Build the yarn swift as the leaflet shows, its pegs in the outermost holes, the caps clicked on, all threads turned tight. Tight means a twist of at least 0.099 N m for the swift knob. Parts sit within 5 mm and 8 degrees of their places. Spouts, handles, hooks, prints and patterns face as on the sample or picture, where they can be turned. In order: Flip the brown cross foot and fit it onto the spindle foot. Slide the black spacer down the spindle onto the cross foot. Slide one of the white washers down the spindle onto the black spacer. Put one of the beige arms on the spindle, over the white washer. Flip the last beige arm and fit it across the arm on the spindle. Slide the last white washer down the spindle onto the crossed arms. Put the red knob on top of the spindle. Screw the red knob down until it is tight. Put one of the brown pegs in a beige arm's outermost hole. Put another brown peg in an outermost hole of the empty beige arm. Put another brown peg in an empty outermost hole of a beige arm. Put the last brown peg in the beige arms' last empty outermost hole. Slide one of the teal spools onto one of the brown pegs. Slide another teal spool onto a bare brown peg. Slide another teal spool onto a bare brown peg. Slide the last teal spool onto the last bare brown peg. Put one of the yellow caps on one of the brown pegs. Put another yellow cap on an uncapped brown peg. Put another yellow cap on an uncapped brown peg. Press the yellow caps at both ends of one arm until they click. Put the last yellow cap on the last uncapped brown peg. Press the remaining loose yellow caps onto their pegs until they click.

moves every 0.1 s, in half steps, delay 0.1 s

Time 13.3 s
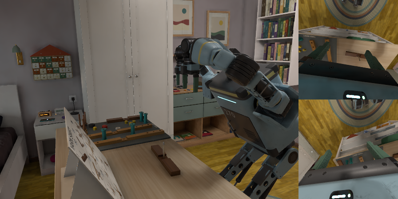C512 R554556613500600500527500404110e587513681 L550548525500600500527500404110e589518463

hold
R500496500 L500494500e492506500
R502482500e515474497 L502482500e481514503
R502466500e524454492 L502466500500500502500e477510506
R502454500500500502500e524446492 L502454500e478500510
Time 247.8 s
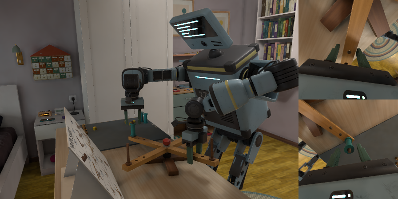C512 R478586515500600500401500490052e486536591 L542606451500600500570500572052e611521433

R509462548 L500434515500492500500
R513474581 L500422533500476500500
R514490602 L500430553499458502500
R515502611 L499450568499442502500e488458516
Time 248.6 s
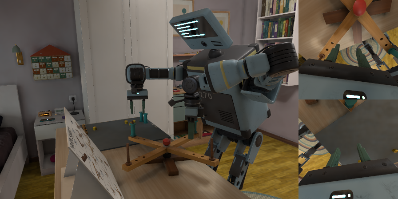C512 R483582548500600500401500490052e482535625 L542586470498600500521501598052e608507437

R518514608 L500512581497426501500e447478533
R518514608 L499512579497426501500e445476538
R518512608 L499514579499426502500e442480544
R516512607 L499518577499428502500e443482546
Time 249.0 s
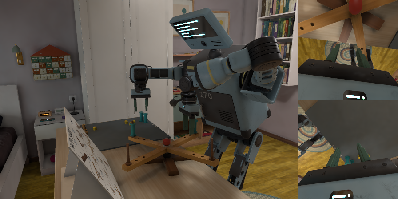C512 R487585572500600500401500490052e488536649 L541589488498600497466503594052e597502445

R516514607501500498500 L501526564498440499500
R517516605 L499530544498462499500
R515524586 L500526524500480500500
R510530555 L501512507
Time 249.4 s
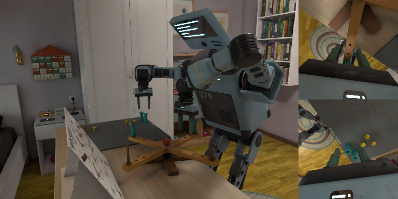C512 R490588595500600500401500490052e502537671 L541594502500600495431503572052e585500454

R505526527
R502514510
hold
hold
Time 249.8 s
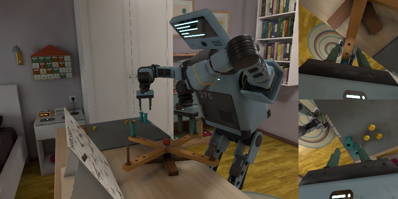C512 R492593603500600500401500490052e508537678 L542596503500600495429503570052e584501454

hold
R500500500498500499500
hold
hold
hold
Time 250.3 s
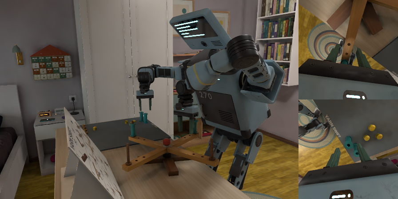C512 R492593603501600499401500490052e509537678 L542596503500600495429503570052e584501454

R498524499502502501500 L498516499
R497544501 L498532499500498500500
R499546502 L498542499
R500534500 L498540499
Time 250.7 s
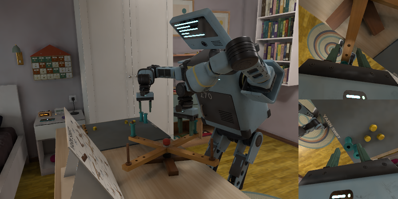C512 R492598603500600500400500491052e508538678 L541599503500600495428503570052e583503454

R501520498 L500536500
L500526500
L502514501
hold
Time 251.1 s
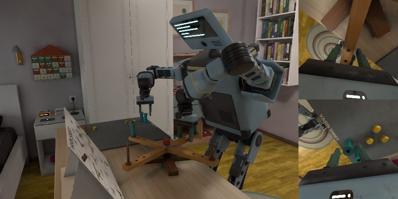C512 R491602603500600500400500491052e508539678 L541607503500600495428503570052e580508455

hold
L500500500
R500500500500500500471 L500500500501500498471
hold
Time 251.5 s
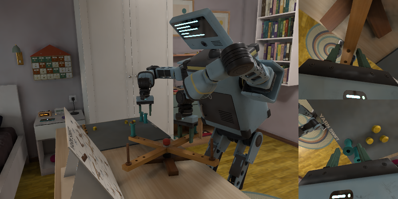C512 R491602603500600500400500491052e508539678 L541607503500600495428503570051e580508455

hold
hold
R499498497 L501500498500502500500
R497492483 L506500492500508500500
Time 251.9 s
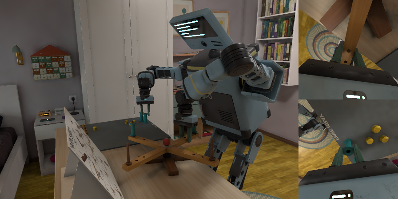C512 R491602603500600500400500491031e508539678 L541607503501600496428503570032e580508455

R493482464 L514500484500516500500e516490490
R491474449500500500490e460498457 L522500473500526500500
R490470440 L525498465500534500500
R487466432 L526498459502538501500e544508463
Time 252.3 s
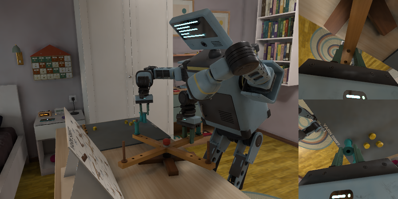C512 R490598595500600500400500491030e503539672 L545607499500600496440503580032e583507452

R488466431 L524498458502536501500e550526455
R487464428499500502500 L520498456500536500500e551524457
R487464428 L517498455500536500500e551522462
R487464428 L513498453500536500500e553526463
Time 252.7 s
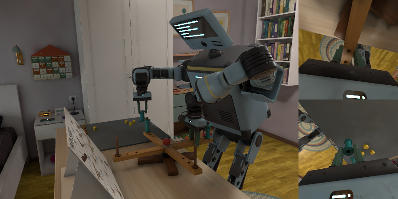C512 R488591579500600500400500491030e493538658 L550607490499600497465502594032e594511443

R487464428 L510500454500536500500
R487464428 L507498452500536500500
R486464430 L504498453500536500500e541518479
R486464430 L500498452500536500500e541526477
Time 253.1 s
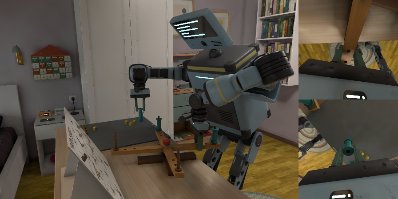C512 R485583564500600500400500490030e486535643 L552606479499600498493501600032e604515437

R488464426501500503500 L498500453502536501500e540522481
R487464428 L493498453502536501500e527508488
R487464428 L491498452500536500500
R487466428 L488498455500536500500
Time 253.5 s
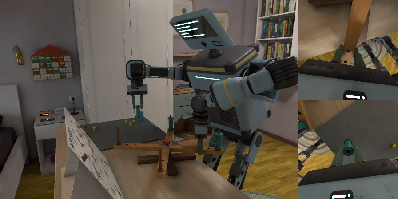C512 R482575548500600501400500490030e483532626 L551606469499600500522500598032e611519433

R487464428 L484498455502536501500
R487464428 L481498456502536501500
R488468431 L477498459502536501500
R488474435 L475498460500536500500
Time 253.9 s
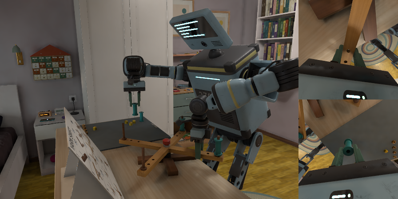C512 R480567533500600501400500490030e483528610 L548606459500600501548499588032e614520432

R489482442 L473498463500534500500
R492496456 L476498471501528503500
R494506471 L481498480501520503500
R498508486 L489498490
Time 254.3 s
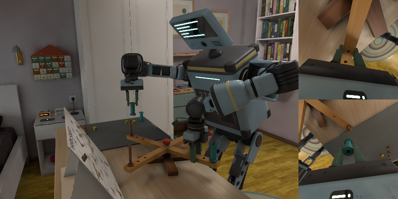C512 R478564521500600500400500490030e485525597 L543606452501600501568499574032e612522432

hold
hold
L500498500
L500498500502500501500
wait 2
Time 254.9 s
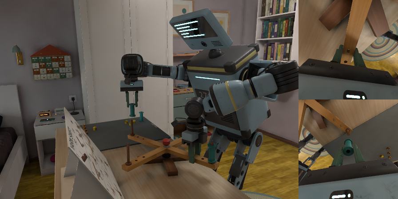C512 R478565520500600500400500490030e486526595 L542606451501600500569499572032e611522432

R496504480501500498500
R491508463501500494500
R494508462
R497504474501500498500
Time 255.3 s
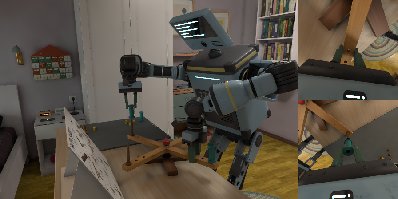C512 R476566515503600501401503490030e487526591 L542606451501600500569499572032e611522432

R498504490
R498506499
R499510502
R502510501
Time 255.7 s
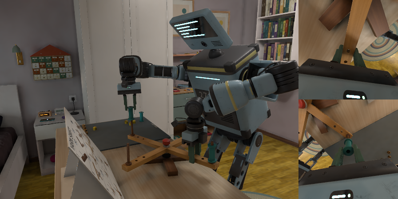C512 R476568513503600501401503490030e488526587 L542606451501600500569499572032e611522432

R502510501
R500510500
hold
R500502500
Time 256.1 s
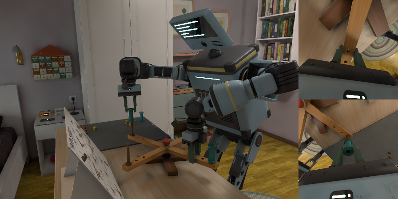C512 R476570513503600501401503490030e488528588 L542606451501600500569499572032e611522432

hold
hold
R500512500
R500526500
R502532501
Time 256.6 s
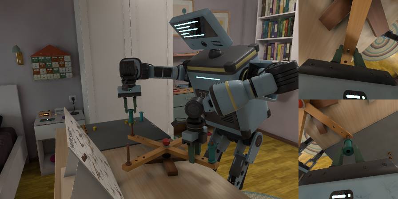C512 R476572513503600501401503490030e488528588 L542606451501600500569499572032e611522432

R502532501
R502532501
R502532501499500497500
R503532499
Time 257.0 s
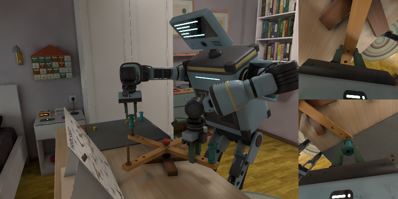C512 R476579513503600501401503490030e487532588 L542606451501600500569499572032e611522432

R501530498
R503528499
R502526501
R502518501
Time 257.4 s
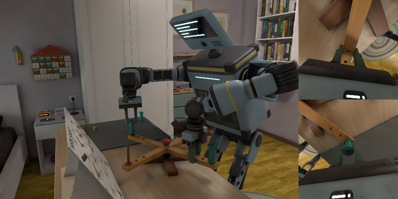C512 R477585513504600501401504491030e487535589 L542606451501600500569499572032e611522432

R500512500 L500498500504500502500
R501506498
hold
hold
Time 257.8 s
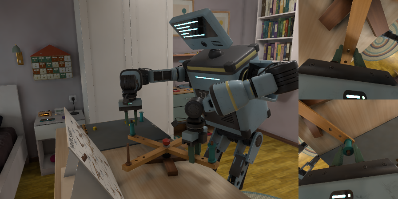C512 R477587513504600501401504491030e487537589 L542606451501600501569499572032e611522432

R502502501500500500522 L499500502500500500520
hold
R500500500 L500500500
hold
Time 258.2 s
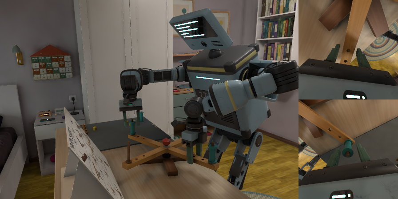C512 R477588513504600501401504491052e487537589 L542606451501600500569499572052e611522432

R500494500 L500496500
R499472506 L501474503e504484502
R500448520 L500446509500498500500e510468502
R504442553 L500426524499484502500
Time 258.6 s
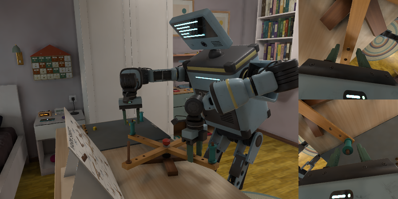C512 R477584514504600501401504491052e487536589 L542602452501600501569499572052e612521432

R508452583 L500422542499468502500
R508480605500500500500 L500440562502448501500
R507498609 L497462573502434501500e482466516
R508514612 L497486578502428501500e471468520
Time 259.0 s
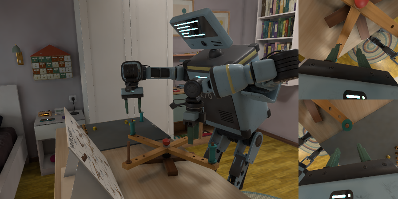C512 R478576532503600500401503490052e483532605 L542588462499600501545499589052e613513434

R509516612500500500500e500504613 L496500580500428500500e461472522
R509518612 L498510581499426502500e459478523
R509518612 L498512581499426502500e454478527
R508520610502500501500 L499514579499426502500e450478532
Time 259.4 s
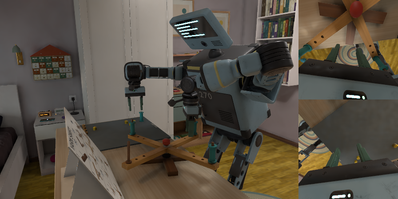C512 R480579556502600500400502490052e483533630 L541588479497600500493500600052e605507439

R508518610 L499514579499426502500e446480536
R508516610 L497516578499426502500e442478544
R509518608 L499522572499432502500
R508518610500500500500 L500528553499450502500
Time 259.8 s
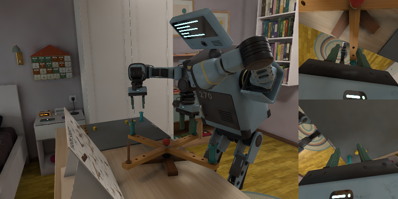C512 R482583580501600500400501490052e490535653 L541591496497600498443500582052e593502447

R508516610 L498530532500470500500
R509520608 L500522513
R511524600500498500500
R507530574 L500500500
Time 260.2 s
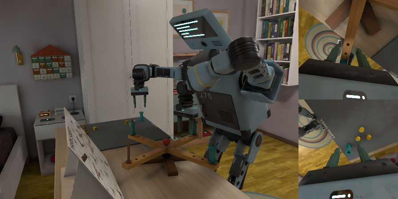C512 R483588604500600500400500490052e505536675 L541596503497600497428500569052e585503453

R504532544
R501522518
hold
hold
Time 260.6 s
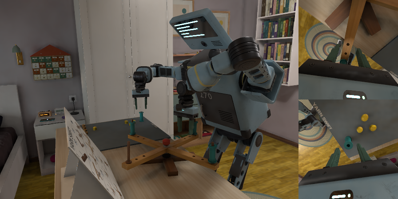C512 R484593612500600500401500490052e514536683 L541596503497600497428500570052e585503453

hold
R500500500
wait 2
R501524503500502500500 L501516498499498502500
R501544503 L501532498
R501548503 L503542499497500501500
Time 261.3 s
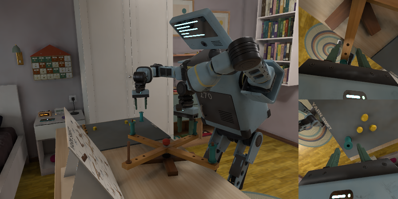C512 R484594612500600500400500490052e514537683 L541597502496600497428500569052e585503452

R500534500 L500542500
R500520500 L500536500
L500526500
L500512500
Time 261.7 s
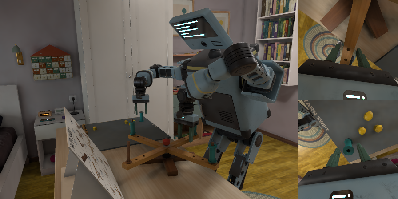C512 R484602613500600500400500491052e514537683 L541606502496600495428500569052e581508453

L500504500
hold
hold
R500500500500500500471 L500500500500500500471
hold
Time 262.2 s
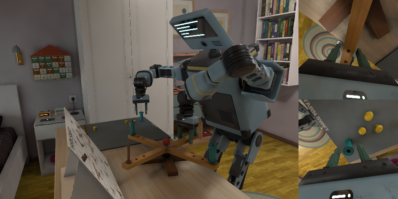C512 R484602613500600500400500491052e514537683 L541608502496600495428500569052e581509453

hold
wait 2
R500500500500500500491
R499490493 L504500497500504500500
R498474481 L511500490500512500500
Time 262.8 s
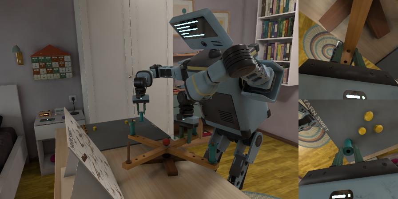C512 R484602613500600500400500491029e514537683 L541608502496600495428500569032e581509453

R496464461 L518500480502522501500
R496464443 L525498470503530499500e532494478
R494464429 L528498463501536498500e542506467
R492464421e441496437 L528498460501536498500e549522457
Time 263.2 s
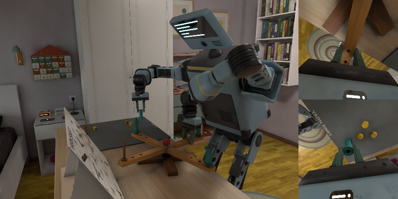C512 R484596605500600500400500490029e508538678 L544608498495600497439499580032e586508449

R492464417 L524498458501536498500e553520458
R492466417499500502500 L522498457501536498500e553524461
R493468420 L518500456498536499500e552524465
R492466417 L514498456499536497500e546516473
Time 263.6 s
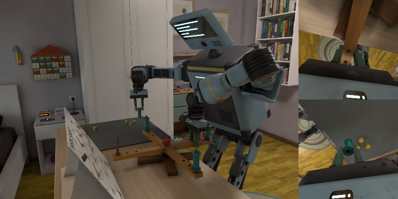C512 R482588588500600500400500490029e496537663 L550607489495600499464499593032e597513440

R494468418 L510498454501536498500
R494466418 L509498453501538498500e547518475
R493468420 L504500453500538500500e540526481
R491466419501500503500 L500498453498536499500
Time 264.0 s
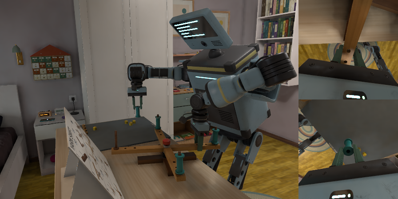C512 R481581570500600500400500490029e487535646 L552607479497600500493499600032e607517435

R492466417 L497498454498536499500
R494468418e486478416 L493498453498536499500
R493468420e491478419 L491498454500536500500
R493466420e497476417 L488498455500536500500
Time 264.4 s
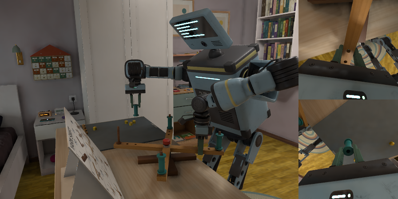C512 R480574552500600500400500490029e483531628 L551607469498600501521500598032e613519432

R494466418 L483498457498536499500
R494468418 L478498457498538499500
R492472421 L477498459500538500500
R493476426 L475498460499538502500
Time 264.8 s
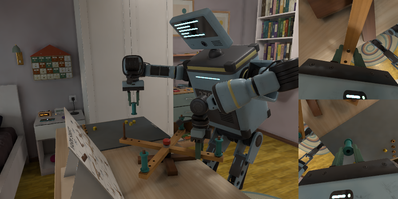C512 R478567534500600500400500490029e483527609 L548606460499600501548500588032e614520432

R496488438 L474496466497532501500
R498504457 L479496475497524501500
R498512477 L485498484499516502500
R498508490
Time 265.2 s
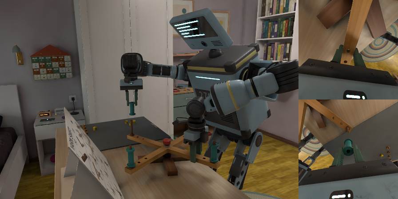C512 R477564521500600500400500490029e486525596 L543606452500600500568500574032e612522432

hold
hold
hold
hold
R505504485
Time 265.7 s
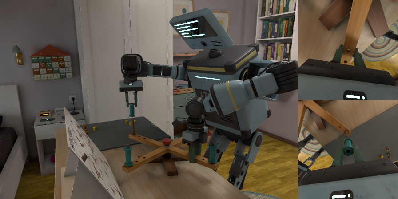C512 R477565520500600500400500490029e486525595 L542606451500600500570501572032e612522432

R508506473
R508506473
R504504482
R502504492
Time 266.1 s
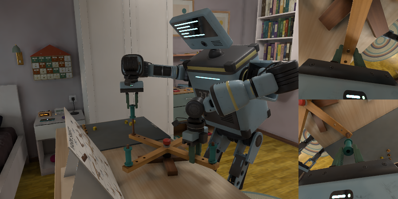C512 R478566515500600500400500490029e487525591 L542606451500600500570501572032e612522432

R501506498
R501510503
R501510503
R501510503
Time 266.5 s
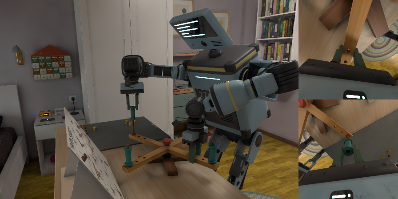C512 R478567514500600500400500490029e487526590 L542606451500600500570501572032e612522432

R500510500
hold
hold
R500500500
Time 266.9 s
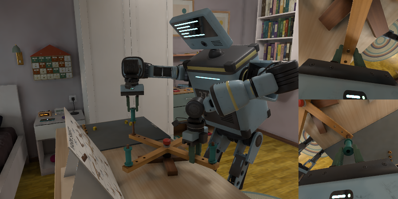C512 R479569515500600500400500490029e487527590 L542606451500600500570501572032e612522432

hold
R500502500
R500512500
R500524500
R500532500
R502532501
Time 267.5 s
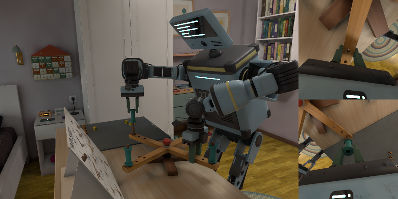C512 R478572514500600500400500490029e487529590 L542606451500600500570501572032e612522432

R502532501
R500532500
R500532500
R500530500
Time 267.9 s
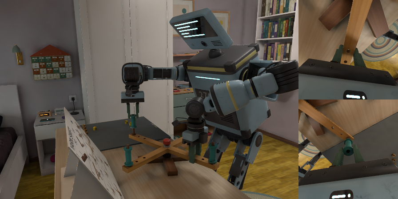C512 R479579514500600500400500490029e486532591 L542606451500600500570501572032e612522432

R503530499
R502528501
R500518500
R500512500
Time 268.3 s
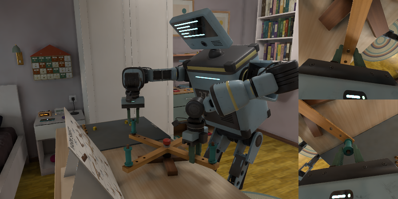C512 R479586515500600500400500490029e486535591 L542606451500600500570501571032e612522432

hold
hold
hold
R500502500500500500515
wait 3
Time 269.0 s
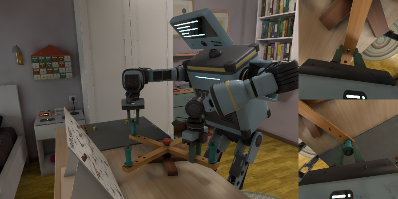C512 R479587514500600500400500490029e486536591 L542606451500600499570501572032e612522432

hold
hold
R500484500
R501462503
